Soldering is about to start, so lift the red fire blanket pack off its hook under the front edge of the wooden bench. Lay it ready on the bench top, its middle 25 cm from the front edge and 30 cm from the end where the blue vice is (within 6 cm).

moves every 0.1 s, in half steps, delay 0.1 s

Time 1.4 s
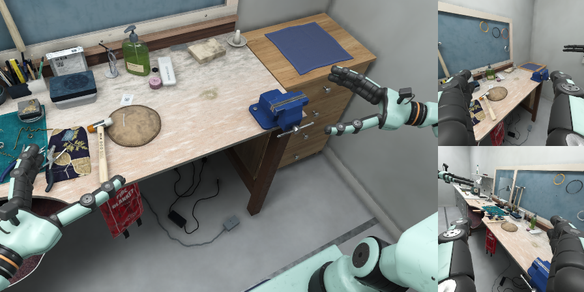C552 R585646403403507524523486596152t500408677i515590678m485590678e640610305 L438642341533507594594496467152t500592677i515409678m485409678e494615240

hold
R500504500 L500504500
R500512500e500512500 L500512500e500512500
R500522500e500524500 L500524500e500524500
R500534500e500536500 L500534500e500536500
R500542500e500540500 L500542500e500540500
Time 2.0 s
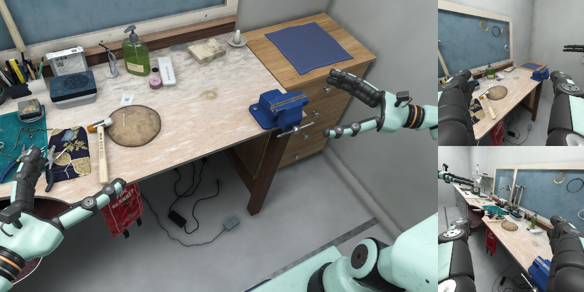C552 R585650403403507524523486596152t500408677i515590678m485590678e640613305 L438645341533507594594496467152t500592677i515409678m485409678e494617240

R500552500e503542504 L500552500e497544501
R500548500e501542503 L500550500e499542502
R500546500e501542503 L500546500e499542502
R502540501e500542500 L500540500e500542500
R500540500e500542500 L500540500e500542500
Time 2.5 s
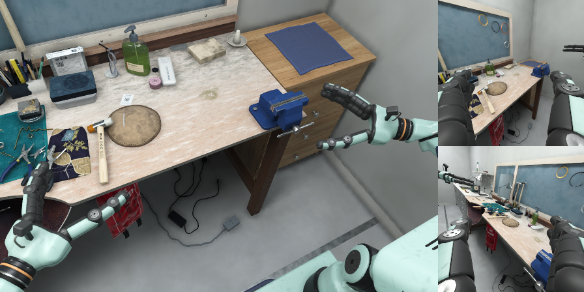C552 R585664403403507524523486596152t500408677i515590678m485590678e640626305 L438659341533507594594496467152t500592677i515409678m485409678e494630241

R500542500e500542500 L500540500e500542500
R500540500e500542500 L500540500e500542500
R500540500e500542500 L500540500e500542500
R500542500e500542500 L500542500e500542500
R500544500e500542500 L500544500e500542500
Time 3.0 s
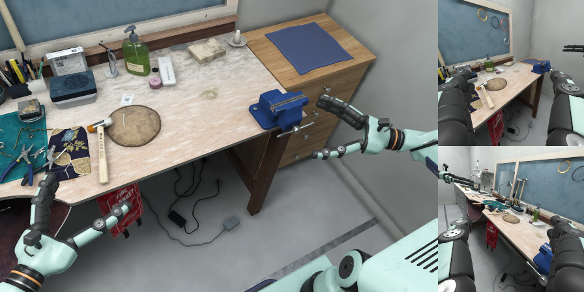C552 R585674403403507524523486596152t500408677i515590678m485590678e640635305 L438669341533507594594496467152t500592677i515409678m485409678e494639241

R500542500e500542500 L500542500e500542500
R500540500e500542500 L500540500e500542500
R500540500e500542500 L500540500e500542500
R500540500e500542500 L500540500e500542500
R500540500e498542499 L500540500e501542498
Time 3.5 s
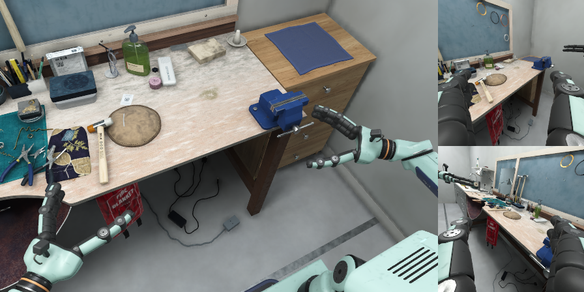C552 R585685403403507524523486596152t500408677i515590678m485590678e640646305 L438680341533507594594496467152t500592677i515409678m485409678e494650241

R500540500e498542499 L500540500e501542498
R500536500e499542497 L500536500e503542499
R500526500e498540495 L500526500e503538499
R500514500e497524496 L500514500e503524499
hold
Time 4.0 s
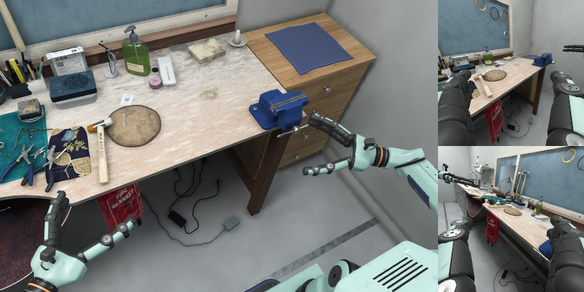C552 R585694403403507524523486596152t500408677i515590678m485590678e640658305 L438689341533507594594496467152t500592677i515409678m485409678e494662240

hold
hold
Rt500495497i500505497m500505497
Rt500486491i500514492m500514492
Rt500478485i500523486m500523486
Rt500478483i500523485m500523485
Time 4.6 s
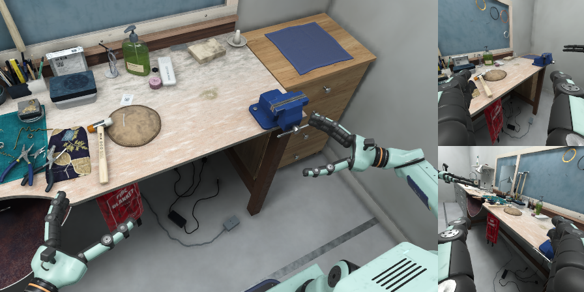C552 R585694403403507524523486596152t500400672i515598674m485598674e640658305 L438689341533507594594496467152t500592677i515409678m485409678e494662240

Ri500517488m500517488
hold
hold
Ri500501499m500501499
R499502497t500502502i500498501m500498501
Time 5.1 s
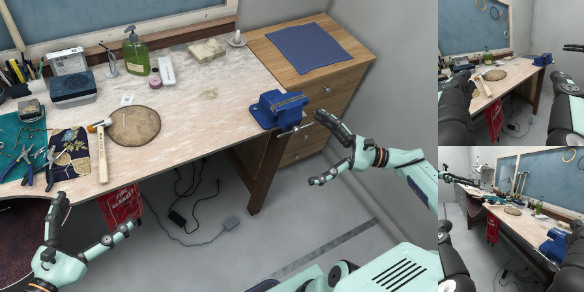C552 R585694403403507524523486596152t500381657i515619660m485619660e640658305 L438689341533507594594496467152t500592677i515409678m485409678e494662240

R488518489498498495500t500501500i500499500m500499500
R472538479494494490500t500506504i500496503m500496503
R454558467490490484500t500501502i500499501m500499501 L500500500
R441572461489488481500t500501501i500497502m500497502
R435578460489488478500t500507505i500492505m500492505
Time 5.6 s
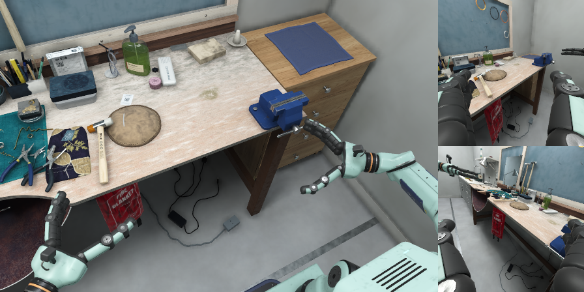C552 R576706397403518517515490598152t500384660i515615662m485615662e639658304 L438689341533507594594496467152t500592677i515409678m485409678e494662240

R433582464490488477500t500501501i500498500m500498500
R432582470490488477500t500505504i500499501m500499501e489494521
R427580476490488477500t500498499i500503498m500503498e490494533
R423578483492490476500t500498499
R421576491493492474500t500497498i500501499m500501499
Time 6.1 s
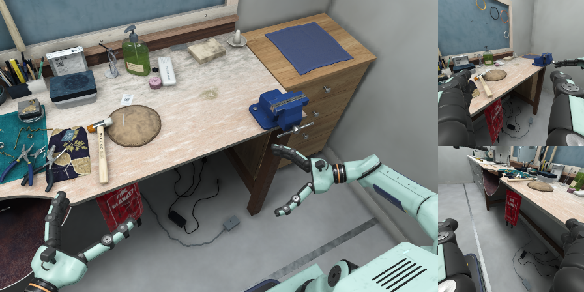C552 R559725390407537505504497600152t500388662i515613664m485613664e637657309 L438689341533507594594496468152t500592677i515409678m485409678e494662240

R419574496495496475500
R415570499497500476500
R420562497499502479500
R426554496502504483500
R433546495503508486500
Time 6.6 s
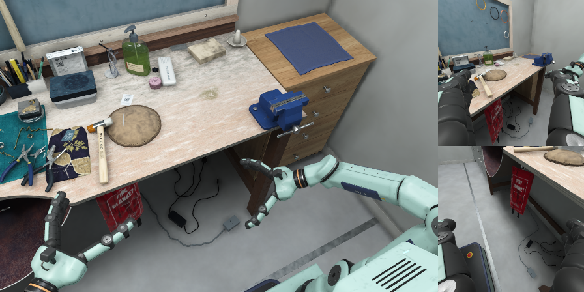C552 R538745388416555501501500600152t500386661i515613663m485613663e640657326 L438689341533507594594496468152t500592677i515409678m485409678e494662240

R437538490504510488500
R443532489505510491500
R444530487505510494500
R443530489505510498500
R443530489504508500500
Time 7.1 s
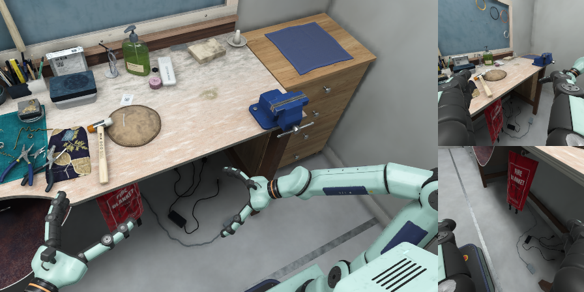C552 R520756385422561510509495599152t500386661i515613663m485613663e645665354 L438689341533507594594496467152t500592677i515409678m485409678e494662240

R441532488504508500500e478544608
R438532486504510502500e463550611
R438534486504510505500e451556610
R439536487505510507500e438560603
R439538487505510512500e427564593
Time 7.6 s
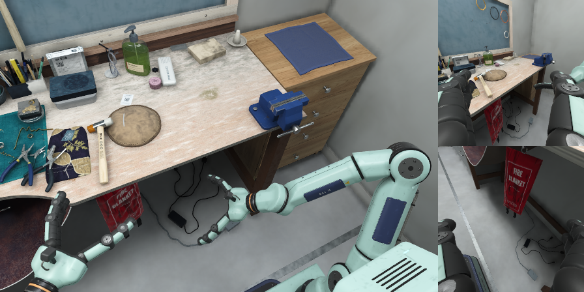C552 R506763382421559517516492598152t500386661i515613663m485613663e638675377 L438689341533507594595496468152t500592677i515409678m485409678e494662240

R440538485503510515500e421572588
R442538486504512518500e413574577
R444538487506512519500e405570563
R445540485507512522500e397574553
R444544487507514526500e384576542
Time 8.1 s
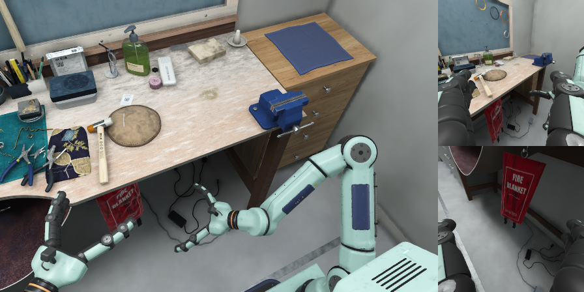C552 R490773379416547528527491596152t500386661i515613663m485613663e616692398 L438689341533507594595496468152t500592677i515409678m485409678e494662240

R444546487506514528500e374574523
R444546487508514529500e368574508
R446546488510516528500e367580497
R446544491510518528500e369586484
R446544492511518531500e375590476
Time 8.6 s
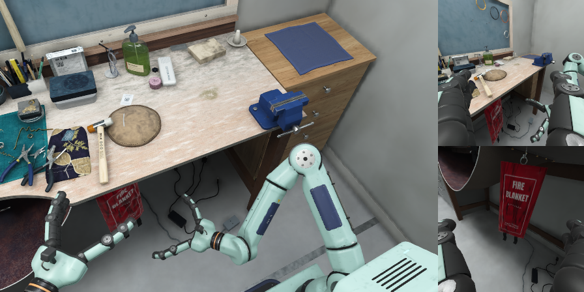C552 R474785375412520543542494590152t500386661i515613663m485613663e577716402 L438689341533507594595496468152t500592677i515409678m485409678e494662240

R445544497513518531500e380594466
R444546500513520531500e388600456
R441544506514520530500e406612459
R440542512515520528500
R443538520514516525500
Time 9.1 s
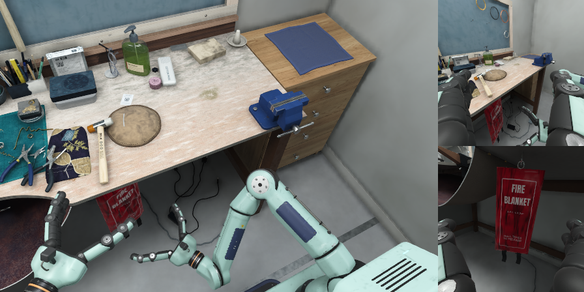C552 R460794376418494556557497582152t500386661i515613663m485613663e555737394 L438689341533507594595496468152t500592677i515409678m485409678e494662240

R447532525513512522500
R462520521510508516500
R485510512
R497500505
hold
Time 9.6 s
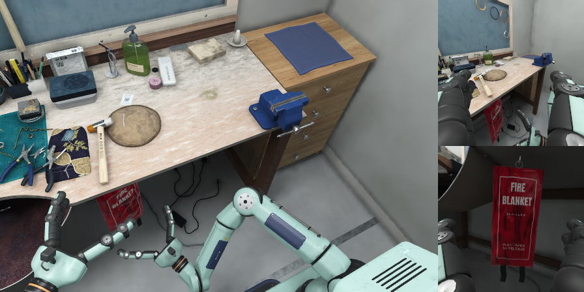C552 R451800380424478562563500578152t500386661i515613663m485613663e546757388 L438689341533507594594496467152t500592677i515409678m485409678e494662240

hold
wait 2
R499500502
hold
hold
R497500505t500501501
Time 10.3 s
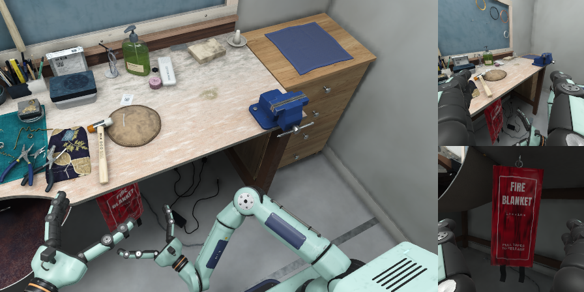C552 R451800380424478561563500578152t500386661i515613663m485613663e546756388 L438689341533507594594496467152t500592677i515409678m485409678e494662240

R480506526505500507500t500504503i500496502m500496502
R462512548511500514500t500503502i500498501m500498501e481518479
R447518563512500515500t500510506i500493504m500493504e476526472
R440516568512500515500t500501501i500498501m500498501e473530466
R438514567510500512500t500503502i500496502m500496502e472530463
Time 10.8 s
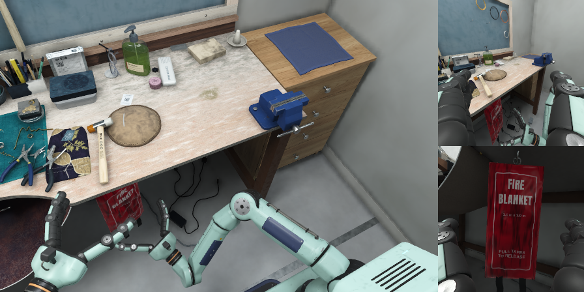C552 R444802389427468560563500577152t500390664i515611664m485611664e543760385 L438689341533507594594496467152t500592677i515409678m485409678e494662240

R439514563507500508500t500508504i500492504m500492504e473532461
R447506551504500505500t500499499i500501499m500501499e477524466
R455502540t500502502i500499501m500499501e480512469
R466500527t500505503i500496502m500496502
R477500518t500509505
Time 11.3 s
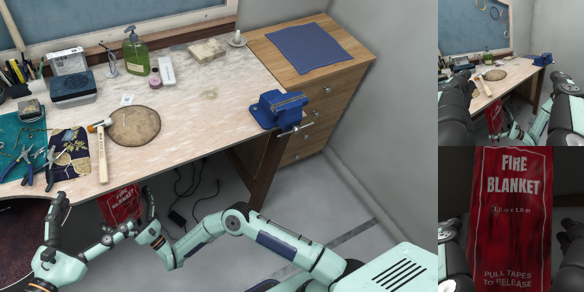C552 R428803404430458558563500577152t500394667i515606667m485606667e536767374 L438689341533507594594496467152t500592677i515409678m485409678e494662240

R490500511t500494496i500504498m500504498
Ri500507497m500507497
hold
R500500500t500498500i500501500m500501500
Rt500504504i500496503m500496503
